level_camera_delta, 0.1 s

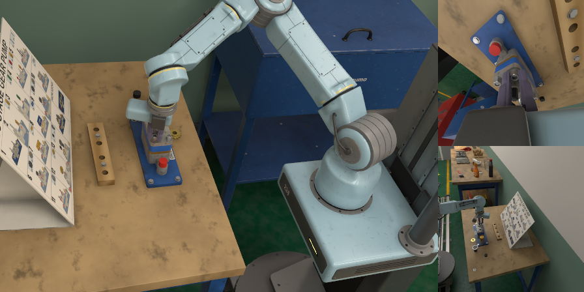R 21 968 1001, 0 100 1, -100 0 8, 12. Camera 1071, 12 69 71, 98 -17 0

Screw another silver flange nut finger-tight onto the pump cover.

R499501498500547500488
